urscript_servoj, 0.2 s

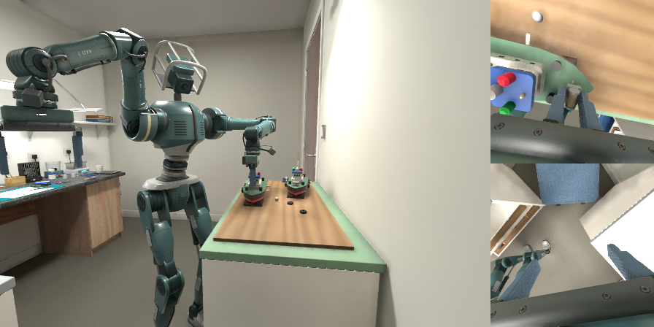R joints 138 15 123 86 32 61 109, 355 -579 264, 0 0 -100, 0 -100 0, 110. L joints 89 29 -99 103 -93 81 104, 431 83 122, 0 0 -100, 50 -87 0, 21. Torso joints 464. Base. Camera 995 -687 330, -61 78 -13, 79 62 0
servoj([2.4085, 0.2657, 2.1395, 1.5090, 0.5510, 1.0690, 1.9076]) # right
rq_move(0) # right
servoj([1.5498, 0.5077, -1.7327, 1.7921, -1.6238, 1.4057, 1.8153]) # left
rq_move(206) # left
set_torso([0.464])
set_base([0.000, 0.000, 0.0000])

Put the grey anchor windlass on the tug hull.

servoj([2.4095, 0.2654, 2.1391, 1.5099, 0.5509, 1.0694, 1.9072]) # right
servoj([1.5221, 0.5053, -1.7492, 1.7858, -1.6569, 1.3793, 1.8159]) # left
rq_move(254) # left
set_base([0.000, 0.000, -0.0001])
